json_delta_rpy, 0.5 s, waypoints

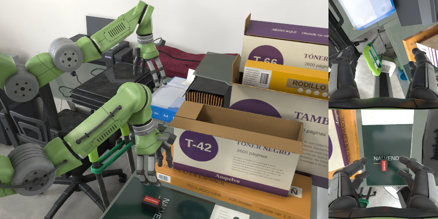R 515 -157 914, 20 -20 -96, -71 -71 0, 71, tips 18 -43 147, 18 44 146, -18 43 146, -18 -44 146. L 635 262 1019, 7 -4 -100, 29 -96 5, 126, tips 18 74 147, 18 -74 147, -18 -74 147, -18 74 147. Camera 274 -805 1562, 31 79 -52, 93 -37 0

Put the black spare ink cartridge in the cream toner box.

{"right": {"position": {"x": 0.2, "y": -0.6, "z": -45.5}, "grip": 0.57, "thumb": {"thumb_x": 0.0, "thumb_y": -0.3, "thumb_z": 0.0}, "index": {"index_x": 0.0, "index_y": 0.4, "index_z": 0.0}, "middle": {"middle_x": 0.0, "middle_y": 0.4, "middle_z": 0.0}, "ring": {"ring_x": 0.0, "ring_y": -0.4, "ring_z": 0.0}}, "left": {"position": {"x": 0.2, "y": -0.4, "z": -45.5}}}
